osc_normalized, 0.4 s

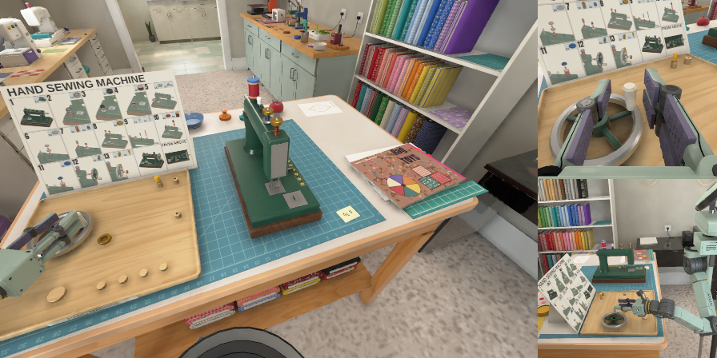R 644 323 82, 93 -34 -17, -35 -93 -7, 38. Base. Head -17 43. Camera 235 -25 481, 70 -22 -68, -30 -96 0

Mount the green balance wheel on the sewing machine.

[0.052, -0.027, -0.068, 0.000, 0.000, 0.000, 0.36, 0.000, 0.000, 0.000, 0.000, 0.000]
